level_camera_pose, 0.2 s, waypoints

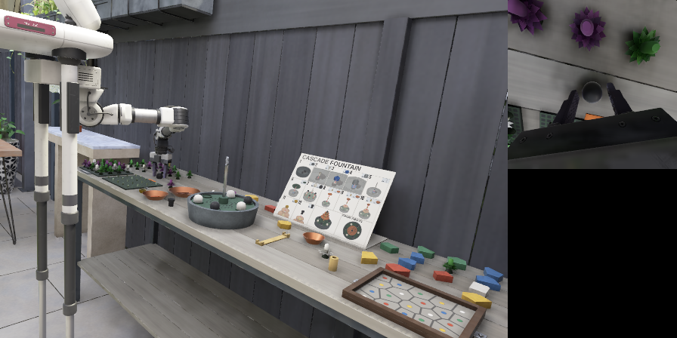R -473 426 1919, 0 100 0, 96 0 -27, 52. Base. Camera 446, 2 17 98, 99 -11 0
R382606730500600500596500473052 B500500500

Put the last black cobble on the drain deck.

R382606730500600501596500473012
